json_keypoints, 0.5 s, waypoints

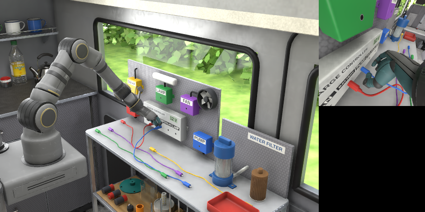R 583 41 83, 52 19 -83, 15 -98 -13, 13, tips 14 21 90, 14 58 91, 5 37 62. Base. Camera -295 -1134 747, 57 74 -37, 79 -61 -1
{"arm": {"points": [520.7, 18.1, 182.8, 580.4, 57.0, 84.8, 585.3, 24.1, 80.5], "thumb": [14.3, 21.2, 90.2], "index": [14.3, 58.0, 91.3], "middle": [5.2, 36.5, 62.0]}, "base": [0.0, 0.0, 0.000]}

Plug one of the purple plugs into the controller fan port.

{"arm": {"points": [509.0, 27.1, 191.9, 539.1, 91.4, 93.7, 562.8, 68.0, 91.3], "thumb": [14.0, 21.0, 90.4], "index": [14.0, 58.6, 91.3], "middle": [5.3, 36.6, 62.1]}}
